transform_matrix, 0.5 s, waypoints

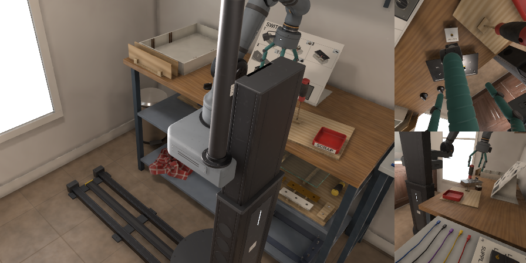R 134 -448 1034, 6 15 -99, -100 3 -5, 128. Base. Camera -528 802 1745, 52 -60 -60, -73 -68 5
matrix: -0.024 -0.998 0.056 0.134 -0.987 0.033 0.155 -0.448 -0.156 -0.052 -0.986 1.034; gripper: 0.128
base: 0.000 0.000 0.000

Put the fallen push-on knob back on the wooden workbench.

matrix: -0.589 -0.789 0.173 0.204 -0.761 0.614 0.210 -0.448 -0.272 -0.008 -0.962 0.943
